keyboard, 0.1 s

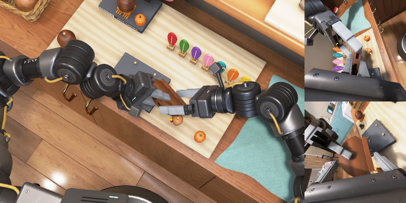R 69 1119 329, -88 47 11, 43 68 59, 110. L 41 1110 332, 76 65 -2, -60 70 -38, 16. Camera 1278, 1 96 28, 100 -1 0

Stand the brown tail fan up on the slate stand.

R> d3 r2 s1 L> x16
